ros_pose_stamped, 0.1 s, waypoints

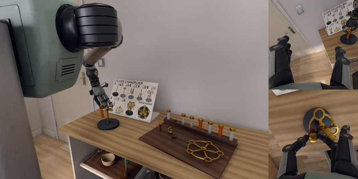R 573 68 956, 16 -10 -98, -37 -93 4, 22, tips 0 -21 145, 23 85 143, 0 19 146, -23 85 143. L 424 412 1217, 89 -24 -38, -40 -81 -43, 126, tips 0 76 145, 23 -74 147, 0 -74 147, -23 -74 147. Base. Camera -352 -468 1345, 92 29 -26, 29 -96 -3
right_pose: {position: {x: 0.5726, y: 0.0682, z: 0.9564}, orientation: {x: 0.978, y: -0.185, z: 0.086, w: 0.035}}
right_gripper: {position: 0.0219}
right_thumb: {thumb_x: 0.0000, thumb_y: -0.0211, thumb_z: 0.1447}
right_index: {index_x: 0.0230, index_y: 0.0848, index_z: 0.1427}
right_middle: {middle_x: 0.0000, middle_y: 0.0186, middle_z: 0.1462}
right_ring: {ring_x: -0.0230, ring_y: 0.0848, ring_z: 0.1427}
left_pose: {position: {x: 0.4242, y: 0.4119, z: 1.2169}, orientation: {x: -0.774, y: 0.303, z: -0.552, w: 0.064}}
left_gripper: {position: 0.1261}
left_thumb: {thumb_x: 0.0000, thumb_y: 0.0757, thumb_z: 0.1449}
left_index: {index_x: 0.0230, index_y: -0.0741, index_z: 0.1465}
left_middle: {middle_x: 0.0000, middle_y: -0.0741, middle_z: 0.1465}
left_ring: {ring_x: -0.0230, ring_y: -0.0741, ring_z: 0.1465}
base: {forward: 0.0000, left: 0.0000, turn_left: 0.000}

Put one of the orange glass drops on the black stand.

right_pose: {position: {x: 0.5728, y: 0.0681, z: 0.9563}, orientation: {x: 0.978, y: -0.185, z: 0.086, w: 0.035}}
right_gripper: {position: 0.0082}
right_thumb: {thumb_x: 0.0000, thumb_y: -0.0115, thumb_z: 0.1418}
right_index: {index_x: 0.0230, index_y: 0.0893, index_z: 0.1395}
right_middle: {middle_x: 0.0000, middle_y: 0.0050, middle_z: 0.1408}
right_ring: {ring_x: -0.0230, ring_y: 0.0893, ring_z: 0.1395}
left_pose: {position: {x: 0.4239, y: 0.4122, z: 1.2172}, orientation: {x: -0.773, y: 0.305, z: -0.553, w: 0.063}}
base: {forward: 0.0001, left: -0.0001, turn_left: 0.000}
